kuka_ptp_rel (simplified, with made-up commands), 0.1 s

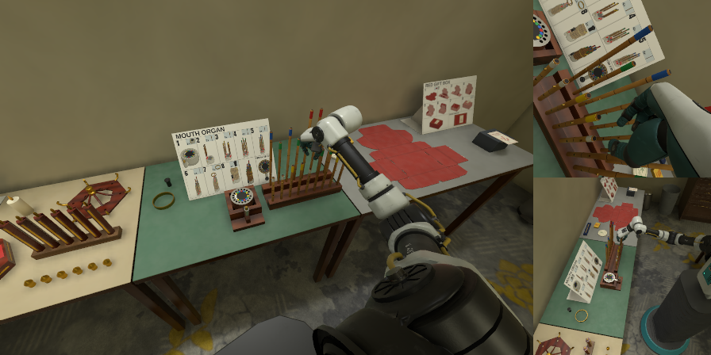R joints 20 50 93 46 -73 -16, 510 -521 264, 5 -24 -97, 97 23 0, 10, tips 15 29 124, 15 64 125, 7 43 74, -10 40 66, -21 39 59. Torso joints 456. Base. Head -32 44. Camera 61 -50 762, 61 -38 -70, -53 -85 0

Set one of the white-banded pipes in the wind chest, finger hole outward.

PTP_REL {A1 -0.45, A2 -0.91, A3 -1.57, A4 -0.49, A5 1.60, A6 -1.12}
